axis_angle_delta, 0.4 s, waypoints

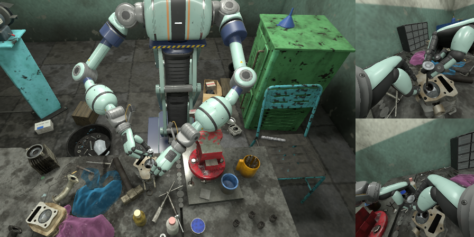R 596 -142 158, 21 75 -62, 98 -16 14, 0, tips 15 36 124, 17 51 126, 6 43 68, -10 38 60. L 636 -127 104, -3 -46 -89, -85 48 -22, 8, tips 14 -30 124, 15 -63 125, 7 -44 74, -10 -40 66. Camera 1064 -51 915, -65 3 -76, 5 100 0

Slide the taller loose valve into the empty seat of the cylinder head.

right position: 0.0 0.0 -0.1; thumb: 0.1 0.6 -0.2; index: 0.1 -0.4 -0.1; middle: 0.0 0.0 0.1; ring: 0.0 0.0 0.0
left position: 0.0 0.0 -0.2; rotation: 0.84 -0.53 -0.12 0.1; gripper: 1.2; thumb: -0.1 0.4 0.1; index: -0.1 -0.1 0.1; middle: 0.0 0.0 -0.1; ring: 0.0 0.0 0.0
